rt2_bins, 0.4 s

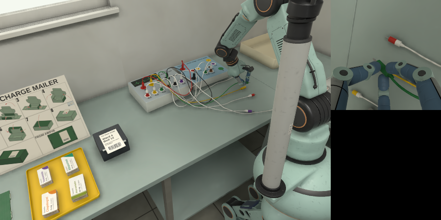R 391 -169 78, -17 -49 -86, 27 81 -52, 11, tips 0 -18 147, 11 2 144, -12 2 145. Base. Camera -297 667 785, 67 -35 -65, -51 -86 -6

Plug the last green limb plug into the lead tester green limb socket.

0 166 122 163 213 104 118 255 128 128 128 128 128 128 128 128 128 128 128 128
